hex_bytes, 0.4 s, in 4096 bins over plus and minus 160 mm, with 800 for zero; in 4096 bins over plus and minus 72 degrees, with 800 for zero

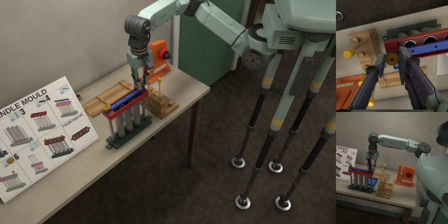R -100 766 893, 0 100 -1, -82 -1 -57, 24. Base. Camera 1003, 1 73 69, 100 -1 0

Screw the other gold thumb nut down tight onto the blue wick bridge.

7FE7F58028057F7D36DD3800800800
